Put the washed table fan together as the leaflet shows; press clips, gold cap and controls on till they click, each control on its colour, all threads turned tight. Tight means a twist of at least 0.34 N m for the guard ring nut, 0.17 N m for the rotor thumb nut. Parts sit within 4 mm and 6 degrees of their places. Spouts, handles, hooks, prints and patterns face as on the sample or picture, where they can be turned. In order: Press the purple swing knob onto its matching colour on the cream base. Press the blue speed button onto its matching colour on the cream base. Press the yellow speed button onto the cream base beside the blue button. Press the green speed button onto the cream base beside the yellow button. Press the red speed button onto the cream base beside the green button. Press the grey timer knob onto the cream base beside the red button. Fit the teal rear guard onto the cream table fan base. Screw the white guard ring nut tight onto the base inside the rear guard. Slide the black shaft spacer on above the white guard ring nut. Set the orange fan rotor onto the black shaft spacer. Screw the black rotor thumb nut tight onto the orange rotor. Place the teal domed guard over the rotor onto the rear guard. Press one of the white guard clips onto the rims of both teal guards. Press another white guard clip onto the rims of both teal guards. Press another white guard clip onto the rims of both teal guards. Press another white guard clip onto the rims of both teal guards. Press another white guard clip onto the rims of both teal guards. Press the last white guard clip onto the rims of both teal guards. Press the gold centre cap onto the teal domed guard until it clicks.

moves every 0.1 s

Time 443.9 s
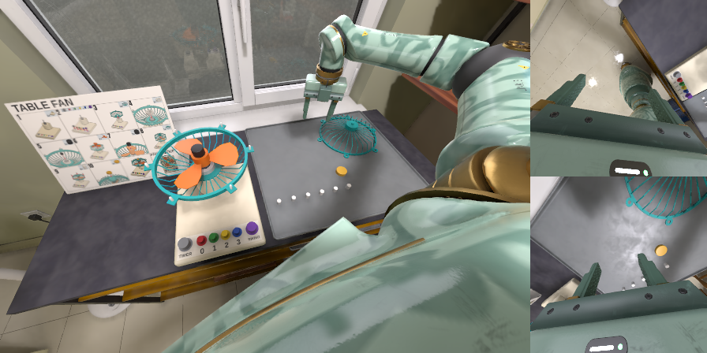C555 R547594379499600499598500481066e598536328 L382544222500600500564500577110e404491153 E466555

R548513526501494499500
R548513526500494499500
R548512526500494500500
R548512526501494500500
R547513527501494499500
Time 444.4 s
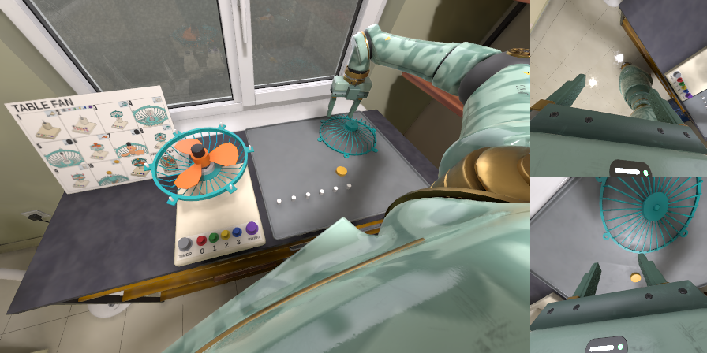C555 R572601392499600499600501492066e600538326 L382544222500600500564500577110e404491153 E466555

R546512526501494499500
R545512525500495500500
R538510521500496500500
R528508517501496499500
R517504511
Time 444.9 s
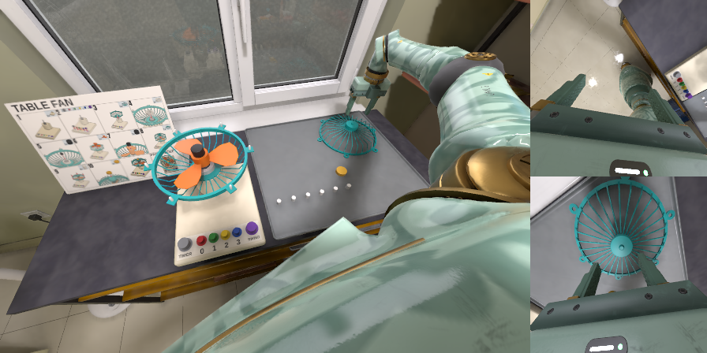C555 R593607404499600499600501501066e590541332 L382544222500600500564500577110e404491153 E466555

R507501505
hold
hold
hold
hold
